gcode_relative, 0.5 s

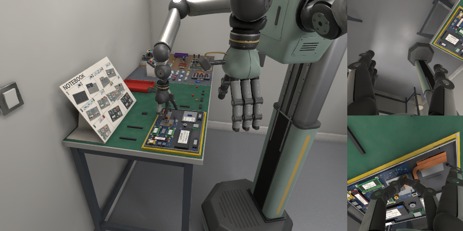R 507 -137 47, 0 0 -100, -63 -78 0, 0, tips 0 -9 145, 23 96 135, 0 4 144, -23 91 138. L 394 362 359, 0 0 -100, 1 -100 0, 126, tips 0 76 145, 23 -74 147, 0 -74 147, -23 -74 147. Base. Camera 615 799 620, -14 -84 -52, -99 16 0

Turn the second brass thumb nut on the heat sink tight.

T1 G91 G1 X0.5 Y-1.1 Z9.1 A-0.3 B0.2 C-42.4 S0.0
T1 M100 (thumb) 0.0 -1.6 0.9
T1 M100 (index) 0.0 4.2 -4.0
T1 M100 (middle) 0.0 5.2 1.1
T1 M100 (ring) 0.0 7.1 -5.7
T2 G91 G1 X0.9 Y-0.1 Z-0.3
